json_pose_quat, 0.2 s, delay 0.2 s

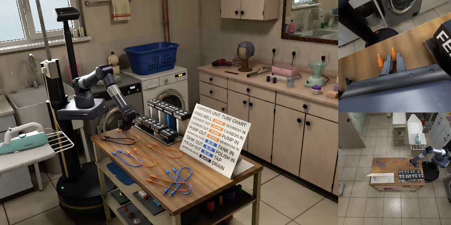R 419 -200 16, -42 57 -71, 80 60 1, 13. Base. Camera 1107 -2129 935, -17 91 -37, 99 16 -6
{"arm": {"position": [0.419, -0.200, 0.016], "rotation": [0.337, -0.410, -0.829, -0.174], "gripper": 0.013}, "base": [0.000, 0.000, 0.000]}

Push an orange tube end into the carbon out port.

{"arm": {"position": [0.425, -0.206, 0.069], "rotation": [0.275, -0.369, -0.871, -0.172], "gripper": 0.000}}
